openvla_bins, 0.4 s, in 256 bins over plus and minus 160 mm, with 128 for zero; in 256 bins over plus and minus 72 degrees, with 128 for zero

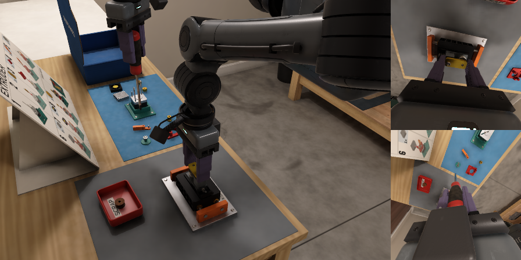R -139 -173 770, 1 80 60, 43 -54 72, 30. L 3 81 733, 0 80 60, -46 -53 71, 47. Base. Camera 595, 0 -80 -60

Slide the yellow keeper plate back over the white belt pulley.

128 128 128 128 128 128 1 128 129 129 128 128 128 158 128 128 128
